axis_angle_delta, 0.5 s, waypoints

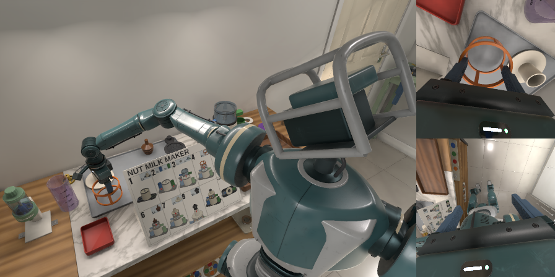R 332 -115 1419, 0 0 -100, 0 -100 0, 110. L -179 699 950, 1 0 -100, 9 100 0, 76. Base. Camera -415 -67 1734, 59 52 -62, 66 -75 0

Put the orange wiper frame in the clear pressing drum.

right position: 0.0 0.0 0.0
left position: 10.4 -1.6 5.7; rotation: 0.02 0.00 -1.00 14.0; gripper: 8.0
base: 0.0 0.0 0.0
